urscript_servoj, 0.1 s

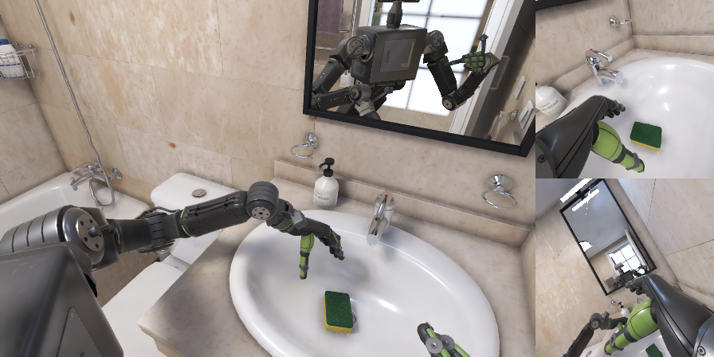R joints 23 23 -1 127 -87 58 -143, 383 -60 1172, -22 97 -13, 87 25 42, 96, tips 15 -12 123, 21 106 124, 4 106 125, -13 107 122, -28 104 102. L joints 17 46 -8 114 44 -74 48, 498 287 910, 11 -37 -92, -96 -27 -1, 94, tips 15 8 124, 21 -101 126, 4 -101 125, -12 -102 122, -28 -101 104. Torso joints 412. Camera 243 -158 1492, 22 80 -56, 96 -28 -1
servoj([0.4038, 0.4046, -0.0174, 2.2246, -1.5145, 1.0066, -2.4876]) # right
rq_move(0) # right
set_thumb([0.015, -0.012, 0.123]) # right
set_index([0.021, 0.106, 0.124]) # right
set_middle([0.004, 0.106, 0.125]) # right
set_ring([-0.013, 0.107, 0.122]) # right
set_little([-0.028, 0.104, 0.102]) # right
servoj([0.2961, 0.8111, -0.1480, 1.9964, 0.7734, -1.2970, 0.8377]) # left
rq_move(5) # left
set_thumb([0.015, 0.008, 0.124]) # left
set_index([0.021, -0.101, 0.126]) # left
set_middle([0.004, -0.101, 0.125]) # left
set_ring([-0.012, -0.102, 0.122]) # left
set_little([-0.028, -0.101, 0.104]) # left
set_torso([0.412])

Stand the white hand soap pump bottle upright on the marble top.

servoj([0.2969, 0.8092, -0.1085, 2.0689, 0.6869, -1.4021, 1.0159]) # left
set_thumb([0.015, 0.008, 0.125]) # left
set_little([-0.027, -0.101, 0.104]) # left
